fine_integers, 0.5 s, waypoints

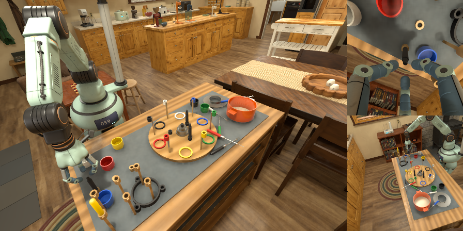R 490 -223 142, 1 -1 -100, 100 -3 1, 27, tips 0 -22 146, 19 10 146, -19 11 146. Base. Camera 973 -177 639, -62 49 -61, 65 75 -6
49002,-22259,14171,22486,21743,-13,2746,0,-2165,14611,1906,1048,14631,-1884,1095,14615,0,0,0

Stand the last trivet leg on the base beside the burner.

48910,-22169,9219,22503,21759,-4,2792,0,-2135,14617,1911,1127,14644,-1862,1072,14622,-8,0,0
